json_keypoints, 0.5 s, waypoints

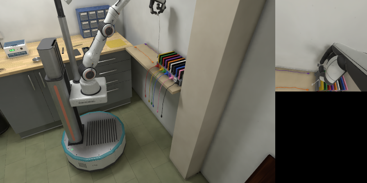R 674 242 1310, 6 14 -99, 100 -3 6, 1, tips 21 50 156, 26 80 158, 9 65 88, -14 62 79, -32 60 72. Base. Camera 241 -1273 1728, 13 78 -61, 98 -18 -1
{"arm": {"points": [667.1, 225.0, 1428.2, 663.8, 242.1, 1309.0, 684.9, 241.4, 1310.2], "thumb": [20.8, 50.0, 156.0], "index": [25.6, 80.3, 157.9], "middle": [9.3, 64.6, 88.5], "ring": [-14.5, 61.5, 79.2], "little": [-31.6, 59.7, 71.7]}, "base": [0.0, 0.0, 0.000]}

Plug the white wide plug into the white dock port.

{"arm": {"points": [667.2, 225.5, 1428.4, 664.4, 242.1, 1309.2, 684.3, 241.2, 1310.2], "thumb": [22.8, 58.9, 151.8], "index": [27.0, 72.6, 153.9], "middle": [9.3, 64.8, 87.8], "ring": [-14.1, 61.6, 79.2], "little": [-31.3, 59.7, 72.2]}, "base": [0.2, 0.1, 0.001]}
